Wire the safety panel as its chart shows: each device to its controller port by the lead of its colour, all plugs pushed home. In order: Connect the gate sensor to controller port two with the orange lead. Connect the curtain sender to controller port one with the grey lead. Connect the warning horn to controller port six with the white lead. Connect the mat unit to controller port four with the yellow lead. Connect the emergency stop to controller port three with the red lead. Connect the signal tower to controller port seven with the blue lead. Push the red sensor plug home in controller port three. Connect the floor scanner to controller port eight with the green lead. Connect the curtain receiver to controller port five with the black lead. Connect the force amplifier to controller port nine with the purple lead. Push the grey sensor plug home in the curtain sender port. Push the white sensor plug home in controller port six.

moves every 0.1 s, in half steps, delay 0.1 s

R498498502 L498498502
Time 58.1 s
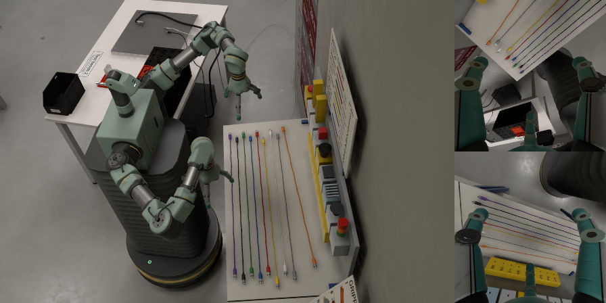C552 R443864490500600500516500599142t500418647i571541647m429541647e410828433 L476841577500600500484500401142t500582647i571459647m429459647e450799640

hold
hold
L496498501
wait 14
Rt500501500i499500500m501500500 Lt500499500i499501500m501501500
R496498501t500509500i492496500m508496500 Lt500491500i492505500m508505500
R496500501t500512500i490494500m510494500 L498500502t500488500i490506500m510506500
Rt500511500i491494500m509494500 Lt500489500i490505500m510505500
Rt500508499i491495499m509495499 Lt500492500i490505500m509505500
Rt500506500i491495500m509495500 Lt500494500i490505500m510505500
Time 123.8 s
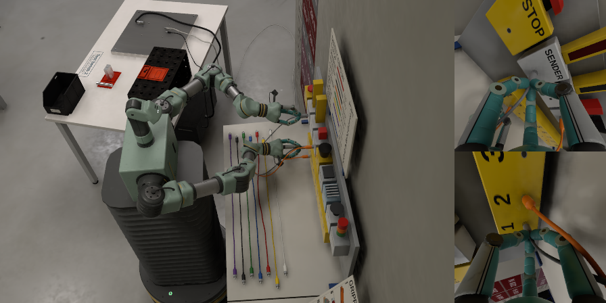C552 R536922577594528518466582547006t500488644i510505644m491505644e467874504 L536881590594533501533406501006t500511644i510494645m490495645e440862646

hold
Rt500497501i504503501m496502501 Lt500503500i504498501m496498501
Li501500500
Rt500501500
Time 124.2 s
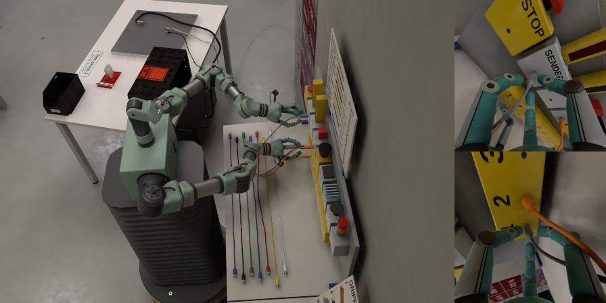C552 R537922577594528518466582547029t500477647i519511647m481511646e467874504 L537881590594533501533406501029t500523647i519489647m481489647e440862646

R496496496 L496496498
R492494496 L492494498
R488490494 L488490498
R482484492 L482482498
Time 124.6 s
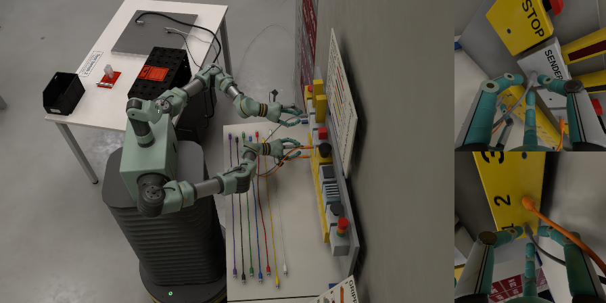C552 R536922576594528518466582547029t500478647i519511647m481511646e468874503 L536881590594533501533406501029t500522646i519489647m480489647e440861647

R474474491498500502500 L476474498500496504500m501500500
R466464493496500504500 L466466499498492510500
R452446501492498506500 L452458503498488518500
R440434507488496508500 L440458511495484526500
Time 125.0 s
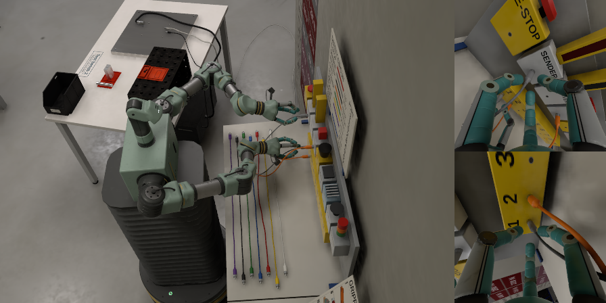C552 R531917576593531518464582545029t500478647i519512647m481511646e470872500 L530876590593538505537407503028t500522646i519489647m481489647e440858647

R430426507484496512500i500499500 L430466523495480532500
R424424499484496514500 L423478535493476534500
R414422482484498514500 L413490546495476536500
R409424464486498512500 L407496552495476534500
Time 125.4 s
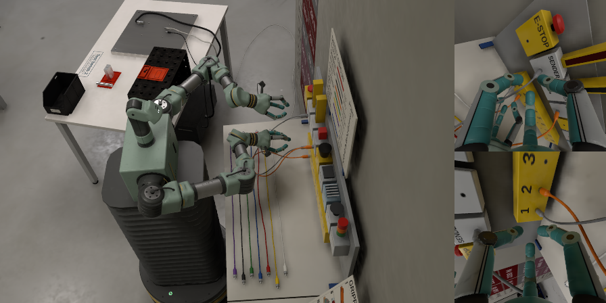C552 R517904576590540517457583536029t500478647i520511647m481511646e473867497 L517872596582555514554416512028t500522646i519489647m481489647e438850650

R409430448486502512500e511498472 L409500552495478532500
R419442434488506512500 L419502544495476526500
R440460417490514512500 L439504535498474520500
R462480399492522512500e505522464 L460506523498470514500
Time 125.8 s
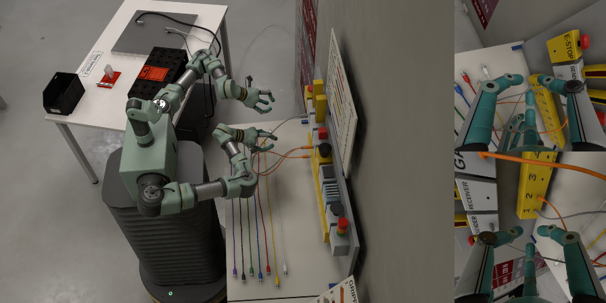C552 R503894565587547512451582530029t500478647i520511647m481511646e474868492 L502873605570568523564427523028t500522646i519489647m481489647e432844654

R482498384496530510500e521472454 L480506514500468508500
R496506374496536510500e535404455 L492506506500468504500
R503512368498540510500e537366455 L498506502502468500500
R503512364496542510500e527356463 L498506502502468498500
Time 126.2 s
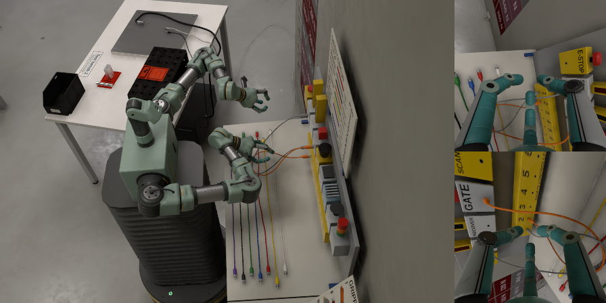C552 R501895544585553495452580537029t500478647i520511647m481511646e479857483 L500875608562570536561429535028t500522646i519489647m481489647e437841651

R501514364498542510500 L498508502502468498500
R501514364498542512500e507382460 L498506502502468500500
R503514364498542512500e503408452 L500506502502466500500
R503512364498540512500 L500506502502466500500
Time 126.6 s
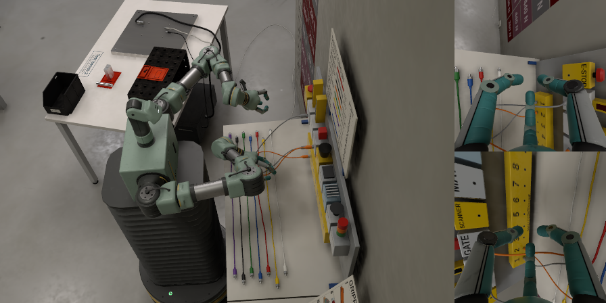C552 R502898520578558475458578547029t500478647i520511647m481511646e481835476 L500877609554569548552428546028t500522646i519489647m481489647e443836646

R503514366498540512500 L500506502502468498500
R503514366498540512500 L498506500500468500500e531460469
R503516366498540510500 L498506502502468498500
R503514368498540510500e498504404 L498506504502468500500
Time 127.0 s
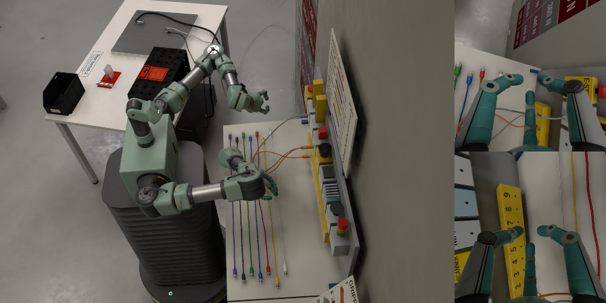C552 R502901496565562457465575555029t500478647i520511647m481511646e481830463 L500879610543569558542427555028t500522646i519489647m481489647e449829640

R503514368498538510500 L498506504502468500500
R503514368498538512500 L500506502500468500500
R503514368498538510500 L500506502500468498500
R505514368498538510500e478516402 L500506502502468498500
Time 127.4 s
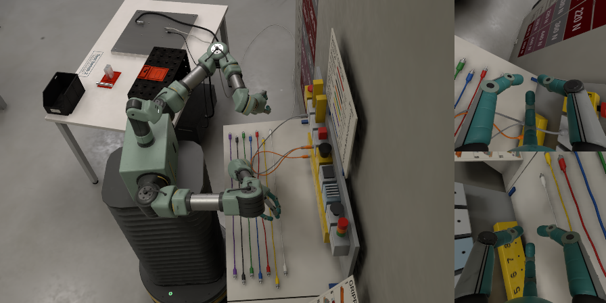C552 R503904472549566443474574562029t500478647i520511647m481511646e479830445 L500880611531568566530427561028t500522646i519489647m481489647e453823635

R505514368496538510500e474522401 L498506504502468498500
R503514370498536510500e468526401 L500510502502468500500
R502518382498534510500e470524417 L500518502500470500500
R504522400498532508500e475528438 L502532502500472500500
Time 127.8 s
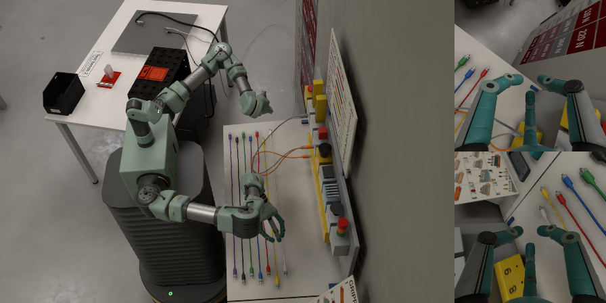C552 R503907449531567433484574566029t500478647i520511647m481511646e474833428 L500883612518567572517426565028t500522646i519489647m481489647e458820629

R505528430498528508500 L502552500500478498500
R505534456498524506500 L504574498500480500500
R506538482498518504500e504548502 L506592494500484500500
R506542494498516504500 L506600494500486500500
